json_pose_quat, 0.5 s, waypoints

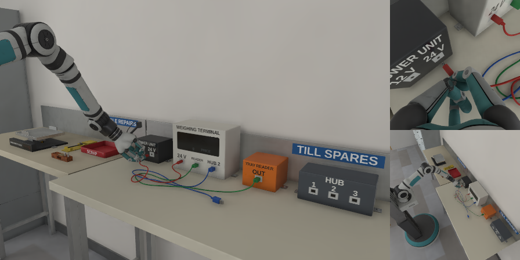R 796 -44 41, 52 -48 -71, -79 4 -61, 16, tips 0 31 92, -8 0 128, 6 1 139, -8 7 142, 17 6 110. Base. Camera -209 -830 438, 87 45 -21, 46 -89 0
{"arm": {"position": [0.796, -0.044, 0.041], "rotation": [0.054, -0.582, 0.718, -0.378], "gripper": 0.016, "thumb": [0.000, 0.031, 0.092], "index": [-0.008, 0.000, 0.128], "middle": [0.006, 0.001, 0.139], "ring": [-0.008, 0.007, 0.142], "little": [0.017, 0.006, 0.110]}, "base": [0.000, 0.000, 0.000]}

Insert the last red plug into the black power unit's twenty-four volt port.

{"arm": {"position": [0.803, -0.045, 0.041], "rotation": [0.055, -0.582, 0.718, -0.378], "thumb": [0.000, 0.028, 0.101], "index": [-0.018, 0.006, 0.113], "middle": [-0.012, -0.004, 0.126], "ring": [0.005, -0.005, 0.130], "little": [0.019, 0.006, 0.110]}}
